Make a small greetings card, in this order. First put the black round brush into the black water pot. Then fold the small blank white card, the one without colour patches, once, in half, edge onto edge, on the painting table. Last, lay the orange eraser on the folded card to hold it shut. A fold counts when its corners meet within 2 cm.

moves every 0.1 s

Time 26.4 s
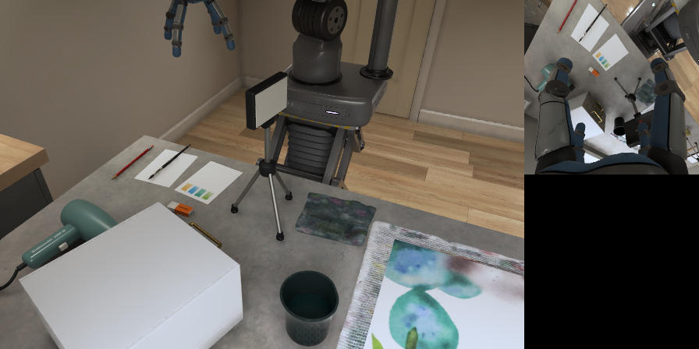C536 R467567450500600499590500456126t500427623i572500623m500572623r428500623e517509498

R500499501t500501500i499500500m500499500r501500500
R498503503500502500500t500512500i488500500m500488500r512500500
R495510506500504500500
R490521510500507500500t500511499i490500499m500490499r510500499
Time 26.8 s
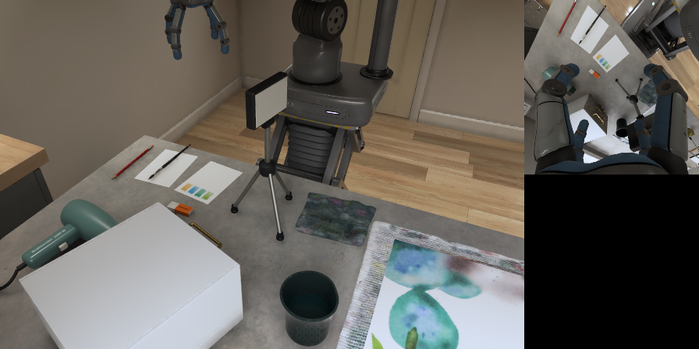C536 R466570451500600499588500453110t500438624i562500624m500562624r438500624e516509498

R485531514500511500500t500507499i490500499m500490499r510500499
R482539518500514500500t500506500i489500500m500489500r511500500
R480544521500516500500t500505500i488500500m500488500r512500500
R479547523500516500500t500505500i488500500m500488500r512500500
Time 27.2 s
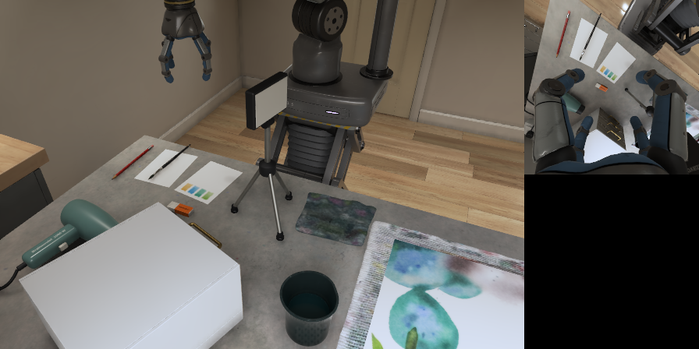C536 R457588459500600499576500435091t500446623i550500623m500550623r450500623e511511498

R480547524500516500500t500506500i488500500m500488500r512500500
R481547525500517501500t500508500i488500500m500488500r512500500
R482547526500517501500t500509500i488500500m500488500r512500500
R483547527500517500500t500509500i488500500m500488500r512500500
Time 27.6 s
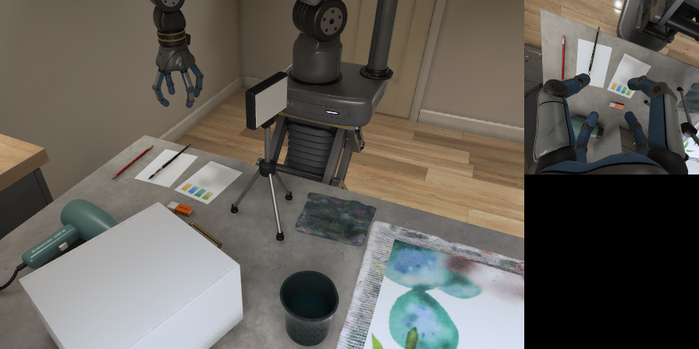C536 R449609470500600499557499418068t500455623i536500623m500536623r464500623e502515497

R483547527500517500500t500510500i488500500m500488500r512500500
R485544526501516501500t500512500i495500500m500495500r505500500
R487539523501514501500t500512500i495500500m500495500r505500500
R491531519500511501500t500512500
